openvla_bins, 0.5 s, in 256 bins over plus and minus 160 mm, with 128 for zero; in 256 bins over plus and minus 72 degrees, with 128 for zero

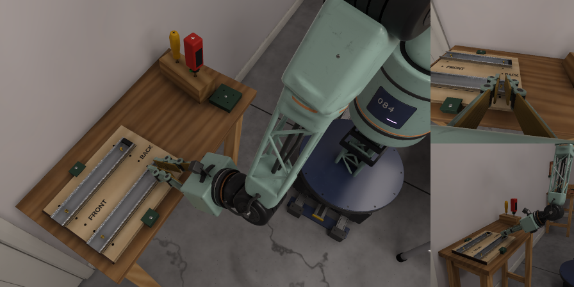R -154 65 930, -73 -14 67, 54 -72 43, 14. Base. Camera 907, 0 -50 -87

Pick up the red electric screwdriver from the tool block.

145 66 79 114 146 122 92 128 128 128
